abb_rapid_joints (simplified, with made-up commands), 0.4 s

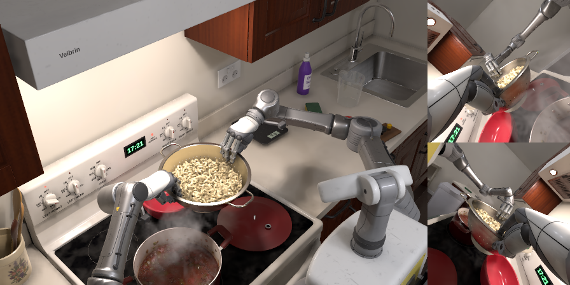R joints 59 65 -53 80 -33 67 97, 629 -197 260, 6 50 -87, -6 87 49, 0, tips 17 42 133, 24 55 135, 4 55 135, -12 57 132. L joints 62 54 -39 104 120 -54 -42, 629 56 261, 6 -50 -86, 4 87 -50, 0, tips 17 -43 133, 25 -55 136, 6 -55 136, -11 -58 131. Torso joints 790. Base. Camera -190 724 1248, 56 -57 -60, -72 -69 -1
T_ROB_R: MoveAbsJ [59.3,65.3,-53.1,80.3,-32.6,66.9,97.3], v10, fine, tool0;
T_ROB_R: g_MoveTo 0.0;
T_ROB_R: Set_thumb [17.2,41.8,133.4];
T_ROB_R: Set_index [23.9,54.6,134.6];
T_ROB_R: Set_middle [4.5,54.6,135.1];
T_ROB_R: Set_ring [-11.7,56.7,131.6];
T_ROB_L: MoveAbsJ [61.9,53.7,-38.9,103.7,120.2,-54.3,-41.6], v10, fine, tool0;
T_ROB_L: g_MoveTo 0.0;
T_ROB_L: Set_thumb [17.3,-42.6,133.4];
T_ROB_L: Set_index [25.4,-55.0,135.7];
T_ROB_L: Set_middle [5.6,-55.4,135.6];
T_ROB_L: Set_ring [-10.7,-58.0,131.0];
Set_torso [790.1];
Set_base [0.0,0.0,0.0];

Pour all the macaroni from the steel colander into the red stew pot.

T_ROB_R: MoveAbsJ [65.9,54.9,-55.8,74.7,-37.7,60.0,96.3], v300, fine, tool0;
T_ROB_R: g_MoveTo 0.3;
T_ROB_R: Set_thumb [19.1,85.6,107.4];
T_ROB_R: Set_index [19.1,30.5,121.2];
T_ROB_R: Set_middle [5.0,39.7,126.2];
T_ROB_R: Set_ring [-11.1,46.1,126.9];
T_ROB_L: MoveAbsJ [60.0,55.6,-32.9,91.4,124.9,-64.2,-57.6], v300, fine, tool0;
T_ROB_L: Set_thumb [19.3,-85.7,107.4];
T_ROB_L: Set_index [18.2,-29.1,121.7];
T_ROB_L: Set_middle [5.8,-40.8,127.3];
T_ROB_L: Set_ring [-10.9,-47.3,125.5];
Set_base [0.0,-0.1,0.0];
